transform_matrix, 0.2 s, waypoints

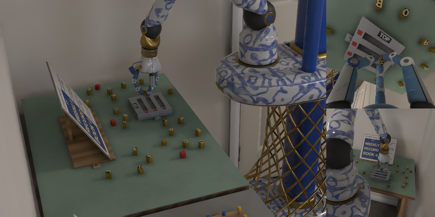R 459 -105 67, 12 -2 -99, 6 -100 3, 15, tips 0 -14 145, 15 6 146, -15 7 146. Base. Camera 915 1582 990, -25 -83 -50, -95 32 -5
matrix: 0.991 0.056 0.123 0.459 0.059 -0.998 -0.020 -0.105 0.122 0.027 -0.992 0.067; gripper: 0.015; thumb: 0.000 -0.014 0.145; index: 0.015 0.006 0.146; middle: -0.015 0.007 0.146
base: 0.000 0.000 0.000

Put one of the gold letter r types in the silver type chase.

matrix: 0.992 0.000 0.126 0.450 0.003 -1.000 -0.023 -0.119 0.126 0.023 -0.992 0.063; gripper: 0.000; thumb: 0.000 -0.014 0.144; index: 0.010 0.006 0.144; middle: -0.011 0.006 0.144
base: 0.000 0.000 0.001
